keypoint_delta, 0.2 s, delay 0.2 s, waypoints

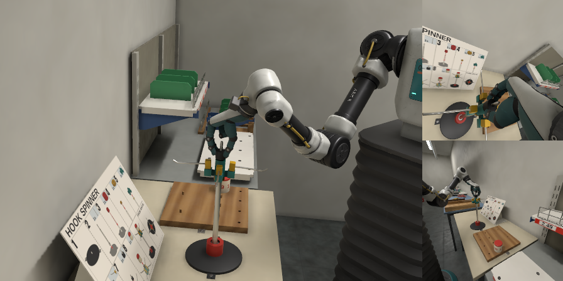R 51 445 1096, -1 100 0, -80 0 60, 20, tips 16 29 124, 23 62 125, 6 66 125, -10 42 56, -22 41 51. Base. Camera 764, 2 35 93, 100 -6 0

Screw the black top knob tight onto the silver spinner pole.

R500500500490499509513500493t502531487i497483493m500482492r500502499l500501499 B500500500
